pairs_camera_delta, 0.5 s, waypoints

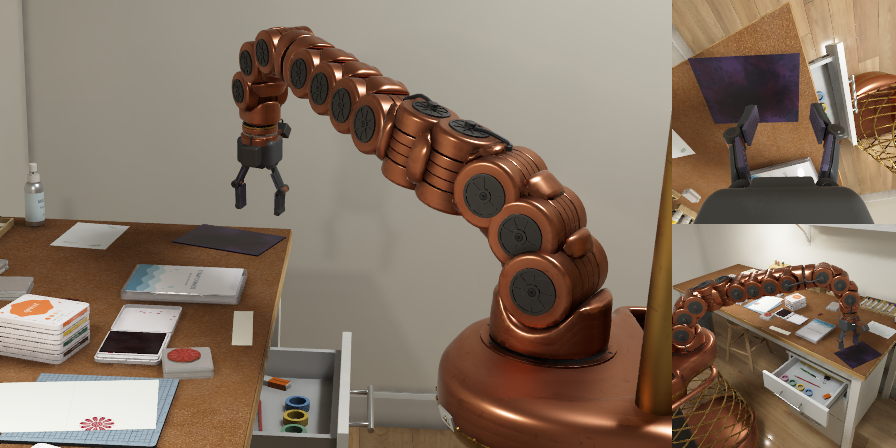R -140 -35 2041, -2 92 39, 93 17 -34, 66. Camera 1394, 4 -96 -29

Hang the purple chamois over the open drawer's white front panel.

position x=-2 y=+65 z=+24 rotation rx=+0.4 ry=-0.3 rz=+0.2
